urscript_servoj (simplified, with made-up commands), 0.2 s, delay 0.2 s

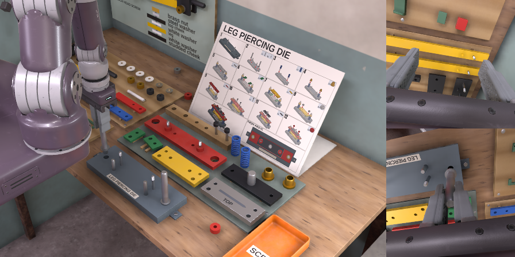R joints -40 22 42 109 0 7 41, 280 -2 126, 0 0 -100, 1 100 0, 15. L joints 43 44 19 79 0 37 -43, 399 504 162, 0 0 -100, 0 100 0, 94. Torso joints 814. Base. Camera -303 -929 934, 56 56 -61, 71 -71 0
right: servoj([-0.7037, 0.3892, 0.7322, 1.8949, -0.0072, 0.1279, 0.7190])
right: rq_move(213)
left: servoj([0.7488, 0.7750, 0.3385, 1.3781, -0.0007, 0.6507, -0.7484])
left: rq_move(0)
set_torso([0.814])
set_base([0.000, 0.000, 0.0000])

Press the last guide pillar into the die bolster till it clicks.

right: servoj([-0.7043, 0.4073, 0.7382, 1.8826, -0.0087, 0.1170, 0.7219])
right: rq_move(255)
